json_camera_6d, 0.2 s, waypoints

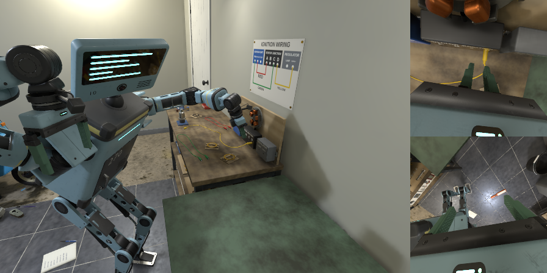R -329 45 482, 2 90 43, -20 43 -88, 110. L 213 -9 1118, 35 82 45, 18 42 -89, 22. Base. Camera 575, -1 -90 -43
{"right": {"position": [-0.329, 0.045, 0.482], "rotation": [0.980, 0.070, -0.183, -0.196, 0.425, -0.884], "gripper": 0.110}, "left": {"position": [0.213, -0.009, 1.118], "rotation": [0.919, -0.395, -0.003, 0.176, 0.416, -0.892], "gripper": 0.022}, "base": [0.000, 0.000, 0.000]}

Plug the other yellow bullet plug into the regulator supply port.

{"right": {"position": [-0.328, 0.044, 0.482], "rotation": [0.981, 0.070, -0.184, -0.196, 0.424, -0.884], "gripper": 0.110}, "left": {"position": [0.188, -0.019, 1.137], "rotation": [0.936, -0.326, -0.132, 0.023, 0.430, -0.903], "gripper": 0.022}, "base": [0.000, 0.000, -0.001]}
